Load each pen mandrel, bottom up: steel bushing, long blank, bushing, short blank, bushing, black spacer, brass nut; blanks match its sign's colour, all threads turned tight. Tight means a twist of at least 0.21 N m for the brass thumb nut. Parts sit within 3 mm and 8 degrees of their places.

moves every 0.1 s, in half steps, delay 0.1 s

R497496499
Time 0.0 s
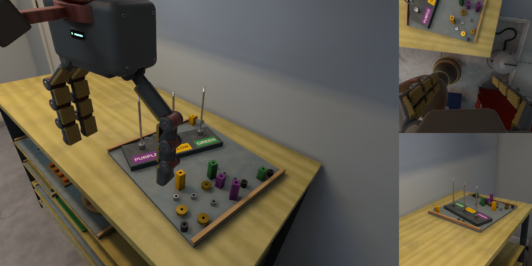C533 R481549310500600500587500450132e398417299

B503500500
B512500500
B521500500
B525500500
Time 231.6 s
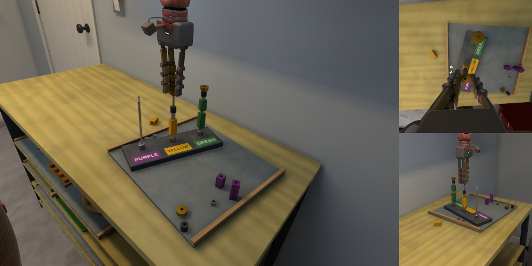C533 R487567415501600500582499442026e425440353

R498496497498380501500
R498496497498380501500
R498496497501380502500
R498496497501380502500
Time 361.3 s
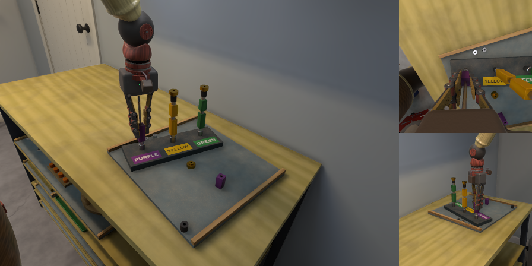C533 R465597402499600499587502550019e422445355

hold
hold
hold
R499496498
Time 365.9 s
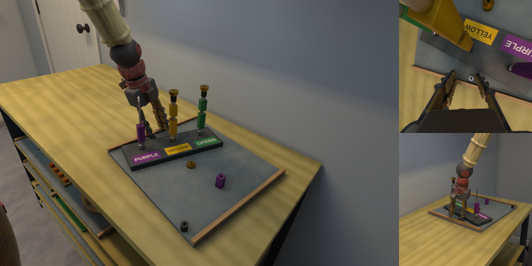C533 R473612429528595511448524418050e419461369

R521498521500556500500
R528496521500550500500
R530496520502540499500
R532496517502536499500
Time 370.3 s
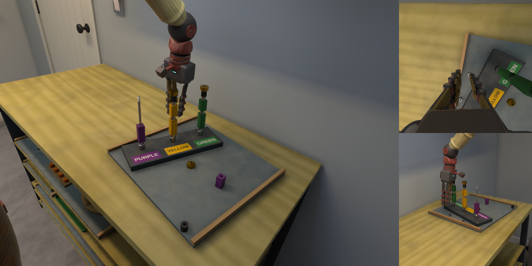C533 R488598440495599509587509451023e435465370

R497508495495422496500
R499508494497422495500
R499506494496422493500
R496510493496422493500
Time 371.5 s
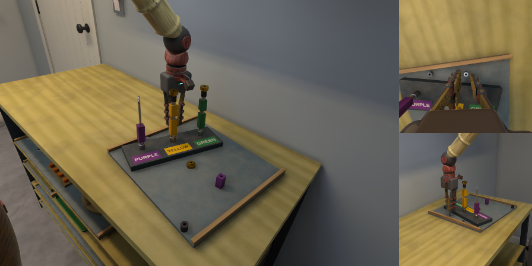C533 R487608436500600500579500561023e435471374

hold
hold
hold
R501510497
R502520499501500502500
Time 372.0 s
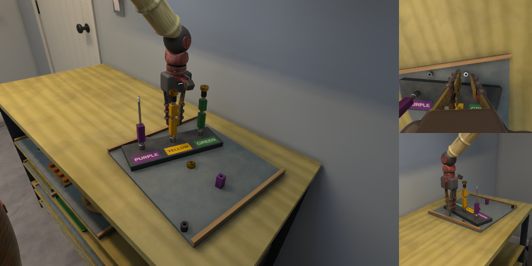C533 R487607436500600500579500561023e434472373

R501528497
R500526500502500499485
R499520498
R496512497
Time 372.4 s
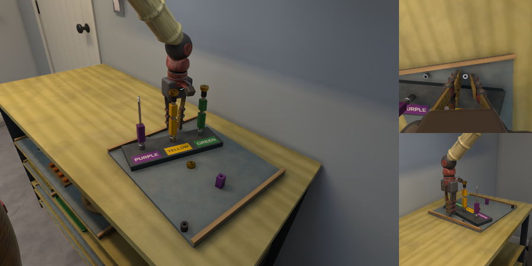C533 R488613436499600500579500561023e436476374

R499502498500500500500
R499498498
hold
hold
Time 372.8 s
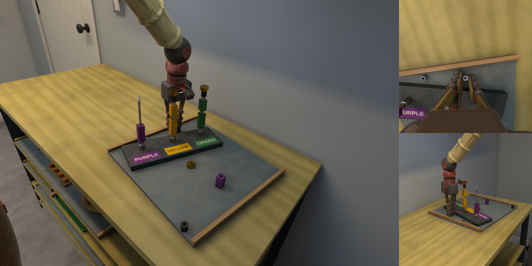C533 R487615436500600500579500561012e436477375

hold
hold
R499480498
R499458498
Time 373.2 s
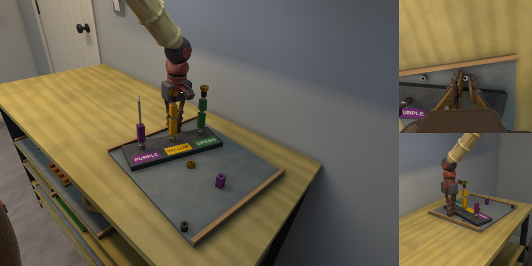C533 R487615436500600500579500561011e436477375

R497428495
R490408487
R485396476500502500500
R476396465498504501500
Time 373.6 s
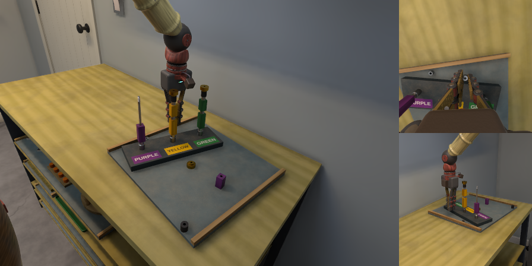C533 R487603435500600501579499561011e433468371

R469402456498506501500
R465406449498508501500
R464408447498508501500
R463408445498510501500
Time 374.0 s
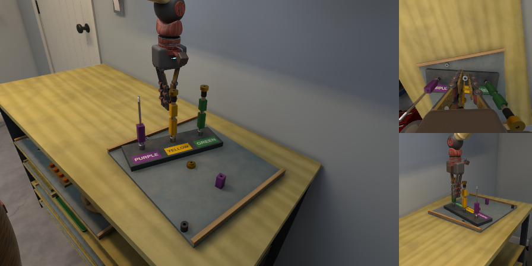C533 R481583427501600501582499558011e426452362

R463414445498510501500
R459426443498508501500
R457448439498506501500
R455468436498506501500
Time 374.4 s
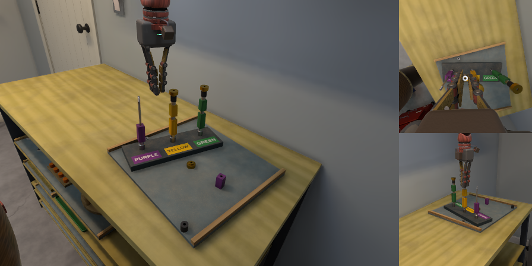C533 R474567416501600501585498553011e416439350

R460488440
R467498452
R477504467
R487502480
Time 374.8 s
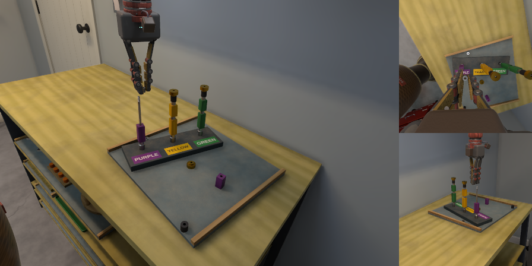C533 R466563405501600501586498550011e409432341

R494500490
R497498495
Re502514503
hold
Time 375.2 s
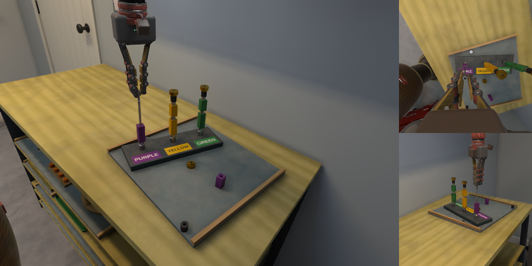C533 R465564402501600500586499550011e408432340

hold
hold
R499498498
R499500498501500502500
R498504497
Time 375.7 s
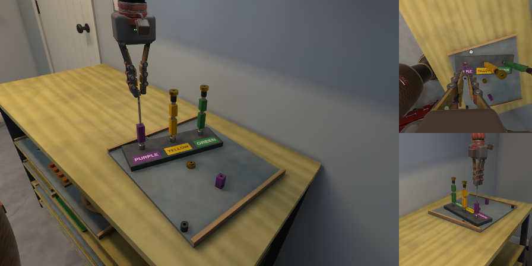C533 R465564402501600500586499550011e408432340

R500506496
R498508497
R499506498
R499508498
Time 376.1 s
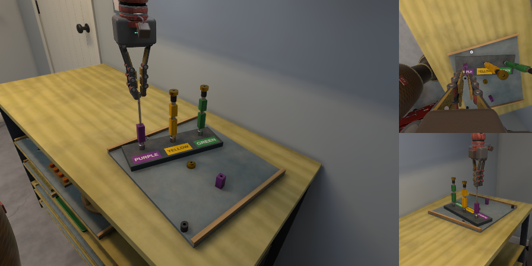C533 R465566402500600501586500550011e409433340

R499508498
R499508498
R499506498
R499506498
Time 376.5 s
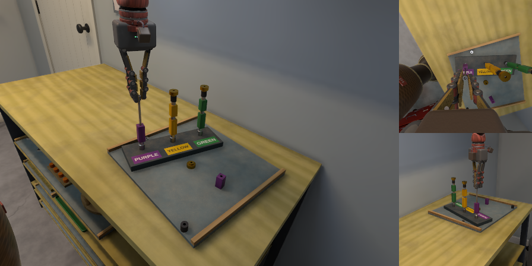C533 R465568402500600501586500550011e410434341

R498506497
R498504497
hold
R499498498
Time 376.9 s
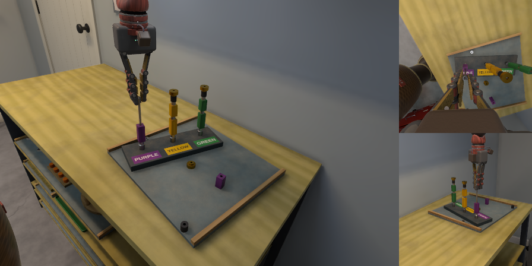C533 R465570402500600501586500550011e410434341

R499498498
hold
R499500498
R499514498
R499532498
R499554498
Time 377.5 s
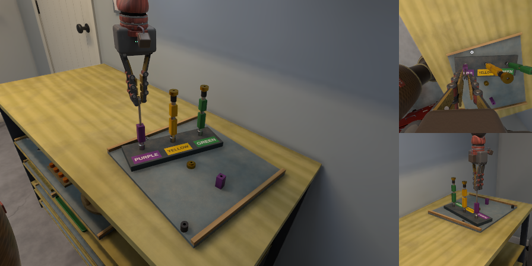C533 R465571402500600501586500550011e411435342

R499568498
R498562497
R498548497
R498528497
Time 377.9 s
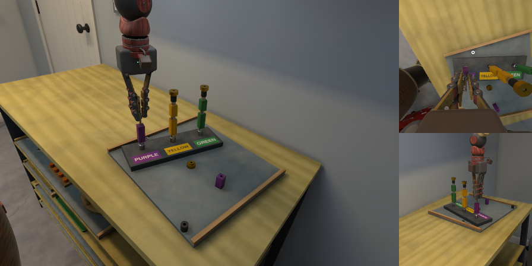C533 R465584402500600500586500550011e415441347

R498516497500500500511
R498506497
hold
hold
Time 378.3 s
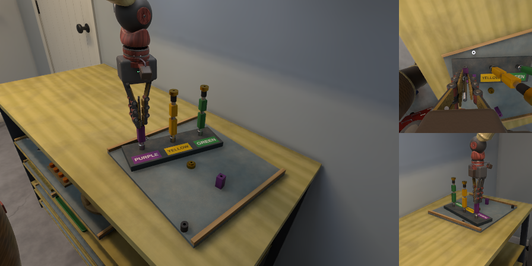C533 R465588402500600500586500550011e417443349

hold
hold
hold
hold
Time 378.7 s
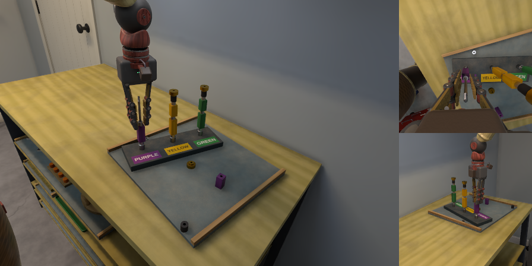C533 R464589402500600500586500550022e417443349

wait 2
R510494481
R523490462
R539490439500498500500
R553492427500494500506
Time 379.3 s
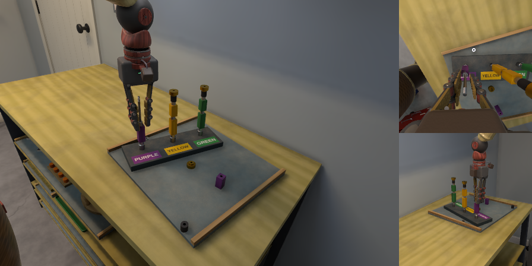C533 R467588399500600500586500551022e417442347

R575506429500486500500
R594516439500478500500
R605522451499470498500
R610520459501468497500
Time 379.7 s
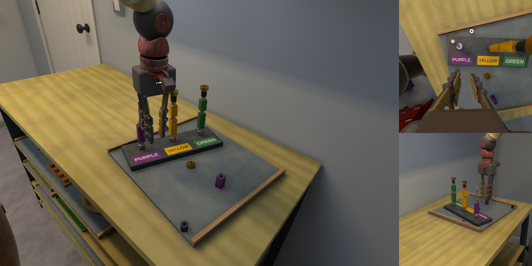C533 R481589385499600501581500558028e425444341

R613518465501466497500
R613518465501466497500
R611516468498470497500
R603516470498474497500
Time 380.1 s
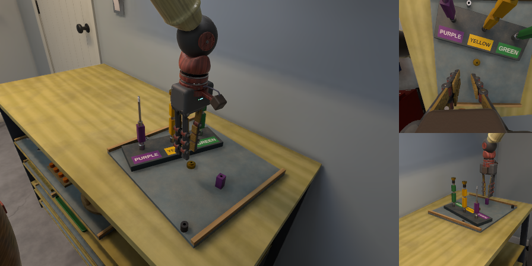C533 R504593378499600501566500575028e439452339

R586518477501482497500
R565522482501490497500
R542520488
R519518494
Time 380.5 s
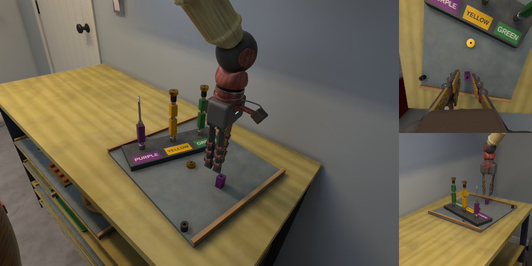C533 R522598373499600501555500583028e450461338

R505510497
hold
hold
hold
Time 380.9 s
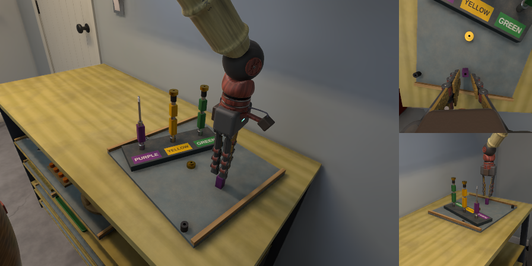C533 R525601372500600501555500584028e453464338

hold
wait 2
R496494500
R494494501
hold
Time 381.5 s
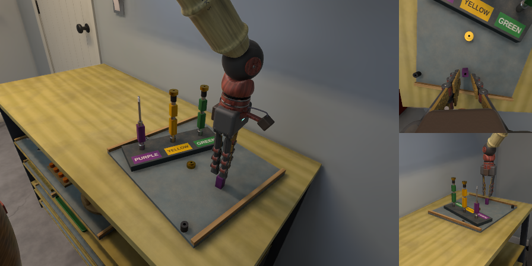C533 R525601372500600501555499583028e453464338

hold
hold
R499516498500498500500
R499534498500496500500
R496550497
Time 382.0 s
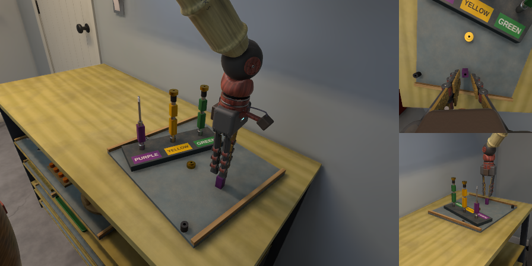C533 R525602373500600501555499584028e453464339

R497546499499500498485
R495536498
R496520500
R497506499
